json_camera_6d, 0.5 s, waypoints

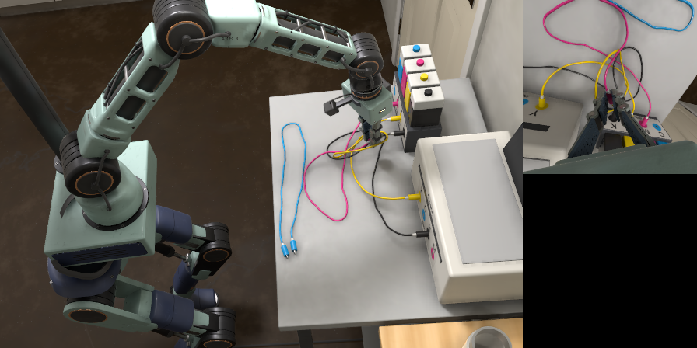R 258 -88 1266, 23 49 84, -54 -66 53, 11. Camera 1902, -12 -57 -82
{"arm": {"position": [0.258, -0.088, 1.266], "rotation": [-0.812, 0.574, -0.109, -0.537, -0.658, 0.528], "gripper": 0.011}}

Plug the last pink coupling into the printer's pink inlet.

{"arm": {"position": [0.277, 0.022, 1.187], "rotation": [-0.907, 0.420, 0.012, -0.339, -0.748, 0.570], "gripper": 0.000}}
